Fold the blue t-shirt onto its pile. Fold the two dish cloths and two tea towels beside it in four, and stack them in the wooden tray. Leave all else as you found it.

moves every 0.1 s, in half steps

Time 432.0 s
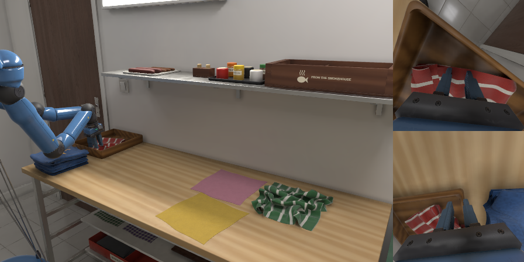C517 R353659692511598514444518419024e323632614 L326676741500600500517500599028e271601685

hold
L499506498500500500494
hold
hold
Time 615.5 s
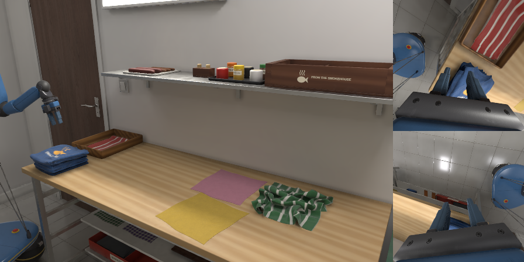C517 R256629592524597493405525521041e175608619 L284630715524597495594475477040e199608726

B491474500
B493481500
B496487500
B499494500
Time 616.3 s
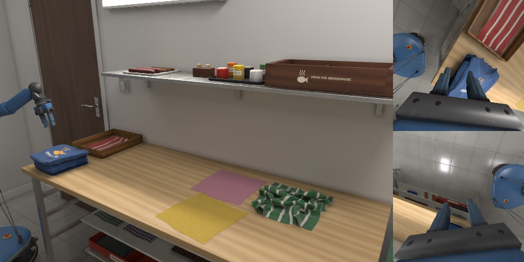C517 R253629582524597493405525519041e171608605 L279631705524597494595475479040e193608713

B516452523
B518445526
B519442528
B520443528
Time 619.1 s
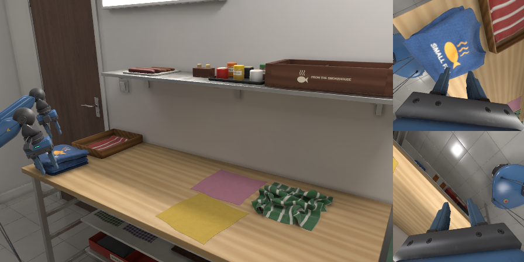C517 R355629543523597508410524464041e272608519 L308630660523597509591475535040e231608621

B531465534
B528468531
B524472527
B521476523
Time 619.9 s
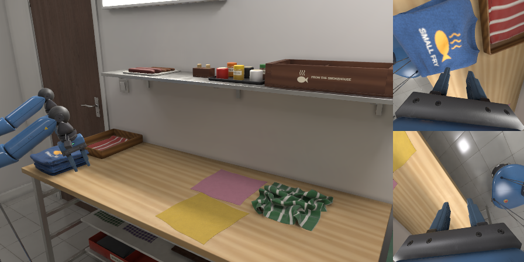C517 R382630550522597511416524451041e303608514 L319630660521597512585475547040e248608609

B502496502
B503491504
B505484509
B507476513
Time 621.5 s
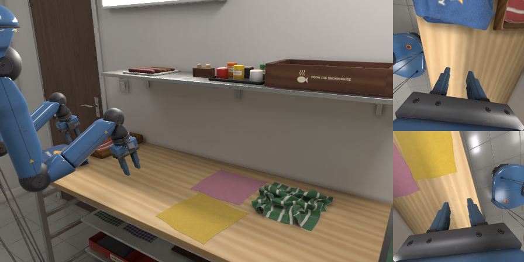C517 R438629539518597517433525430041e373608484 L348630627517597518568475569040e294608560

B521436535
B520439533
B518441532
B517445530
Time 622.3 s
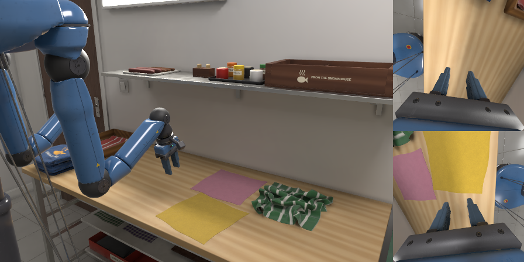C517 R476630541514597520447524419041e422608475 L371630611514597521555475580040e330608535

B508472515
B506479511
B504487507
B502494503
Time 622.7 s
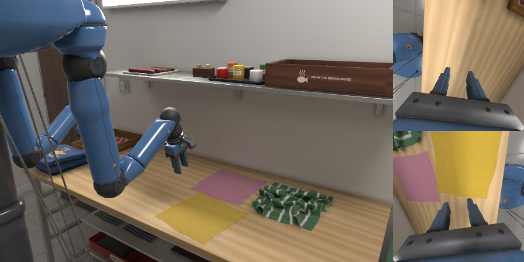C517 R484630543514597520450524417041e432608474 L376630609513597521552475582040e338608531

B501497501
B500494500
B500489500
B500483500
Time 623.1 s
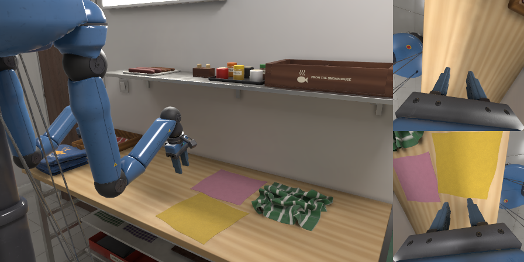C517 R485629542514597520450525417041e434608473 L377631608513597521552475582040e340608530

B501477500
B501471500
B501467500
B501463500
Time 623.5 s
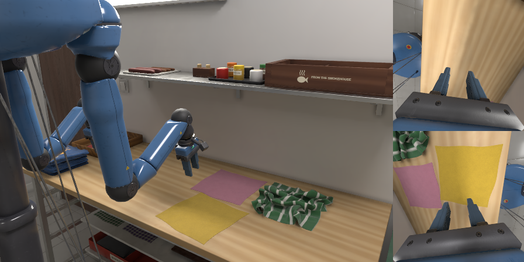C517 R496629536514597520450525417041e445608467 L389630601513597521552475582040e351608524

B502460500
B502456500
B501452500
B501448500
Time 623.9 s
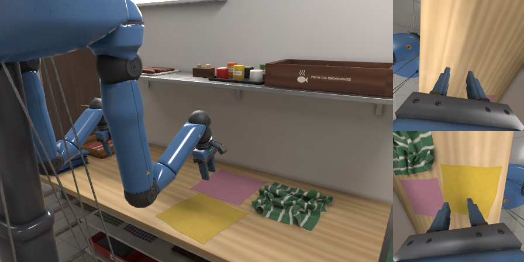C517 R513629526514597520450524417041e462608457 L405630592513597521552475582040e368608514

B502446500
B502443500
B502442500
B502440500
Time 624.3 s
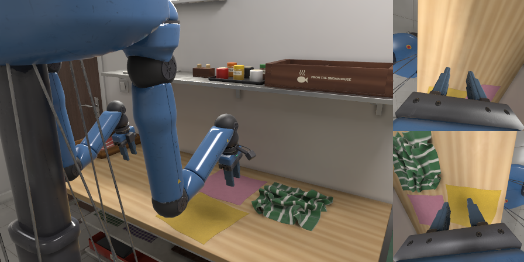C517 R535629513514597520450525417041e484608444 L427630579513597521552475582040e390608501

B502439500
B502438500
B502438500
B502438500
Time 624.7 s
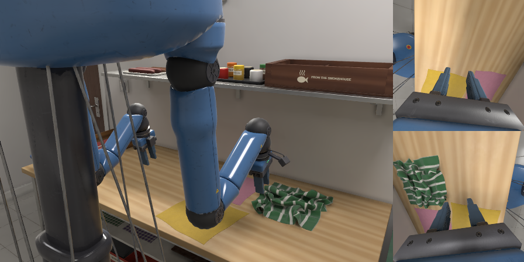C517 R556629501514597520450525417041e507608430 L448630567513597521552475582040e414608487

B502439500
B502441500
B501442500
B501444500
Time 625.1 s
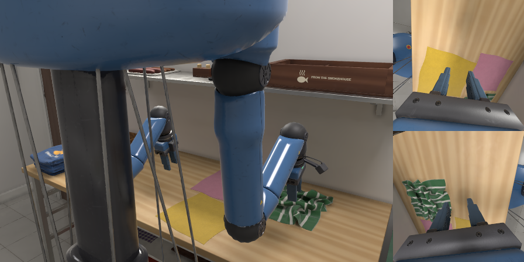C517 R582629486514597520450524417041e531608417 L475630552513597521552475582040e437608474

B502447500
B502450500
B502453500
B501457500
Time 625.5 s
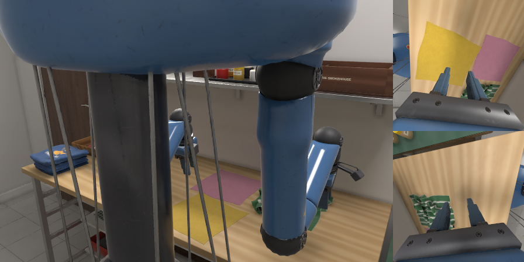C517 R602629474514597520450525417041e551608405 L495630540513597521552475582040e457608462

B501461500
B501466500
B501470500
B501475500
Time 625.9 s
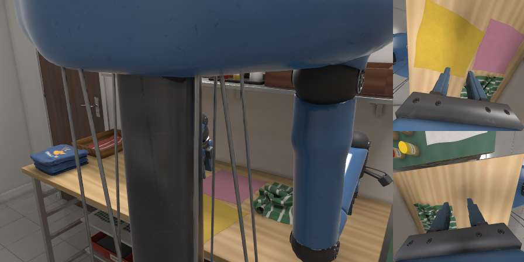C517 R616629466514597520450525417041e564608398 L508630532513597521552475582040e470608454

B501480501
B501485500
B500490500
hold
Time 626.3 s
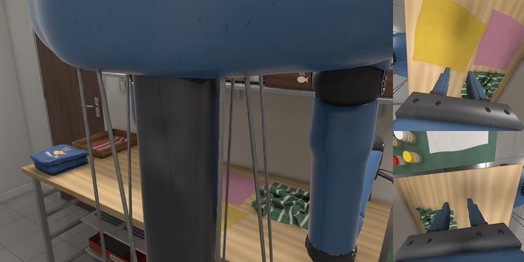C517 R622630463514597520450524417041e570608394 L515630529513597521552475582040e477608451

hold
hold
hold
hold
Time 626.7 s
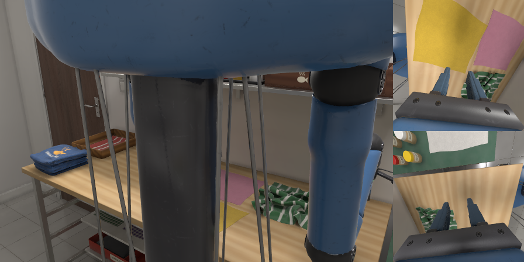C517 R621629463514597520450525417041e570608394 L514630529513597521552475582040e476608451

hold
hold
hold
hold
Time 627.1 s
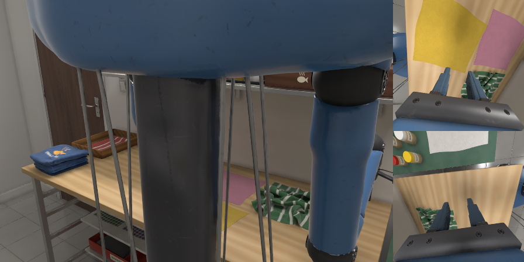C517 R622629463514597520450525417041e570608394 L514630529513597521552475582040e476608451

hold
R497504508498498501500 L505504502500502500500
R495512516498494501500 L513506503499506503500
R492518524497490499500 L518510504499510503500
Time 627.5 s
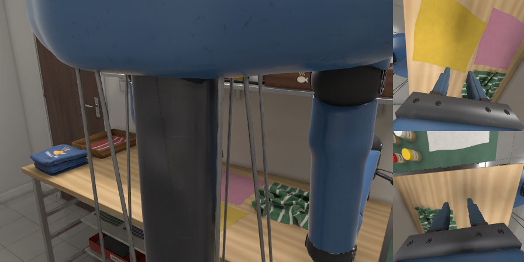C517 R621631465513597520452524416041e571608395 L515631529513597521554476581040e477608452

R489522532496488500497 L523516506499514503500
R485528541495484503500 L530520507500518504500
R482532548493480504500 L536522509498520505500
R481534550494480501500 L537522510498520505500
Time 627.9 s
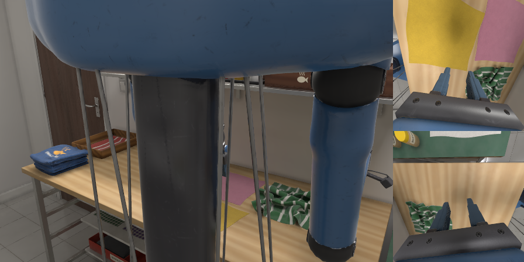C517 R618637473510598516462519409041e573607400 L522635531512598518564478573040e479607455

R482536552494480501500 L536522509498520505497
R481536550494480501500 L538522508498520505500
R482534549494480501500 L536522509497520504500
R482534549494480501500 L536522509499520503500
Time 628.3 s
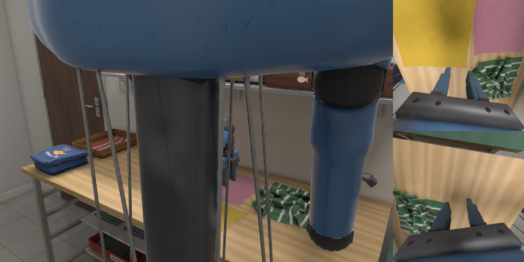C517 R614644483507599513475514404038e575605408 L529640533510598515575482564038e483606460

R482534549492480502500 L536522509500520504500
R482534549493480504497 L537522510498520505500
R481534550495480503500 L537524510498520505500
R481534550494480501500 L539524510498522505500
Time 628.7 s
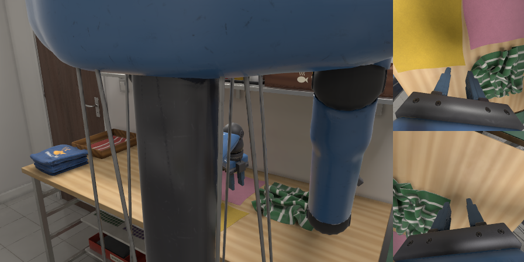C517 R610653496504600507492507401038e578602418 L538646535508599512585486550037e488605464

R482534549494480501500 L538522508498522505497
R482532549494480501500 L536520509500520504500
R484532548494480501500 L534520510499520503500
R486528543495484503500 L530518507499516503500
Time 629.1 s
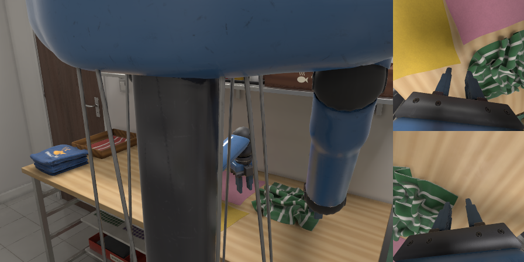C517 R606661507502600502508502400035e579596431 L547651537507599510593490536034e493602469

R489524535496488502500 L525516505499514503500
R490518525498490501500 L518512504499512503500
R493510517498492501500 L513508504499508503500
R496504509 L507502501
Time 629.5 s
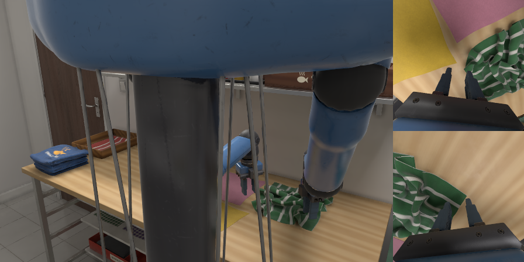C517 R604665514501600499516499401035e581590439 L551654538505600508596493527034e497600472

hold
hold
hold
hold
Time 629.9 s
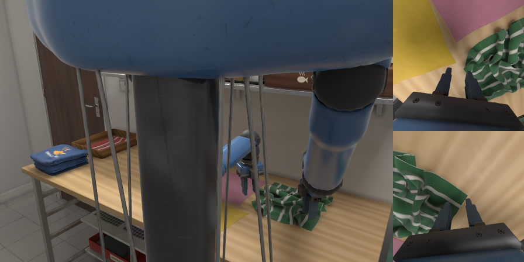C517 R604666514501600499516499401035e581590440 L551654538505600508596493527034e497600472

hold
hold
R502498499
hold
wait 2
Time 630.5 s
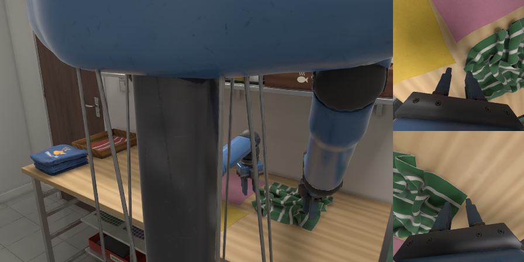C517 R604665514501600499516499401035e581590439 L551654538505600508596493527034e497600472

R500506500
R500510500
R500514500
R500520500
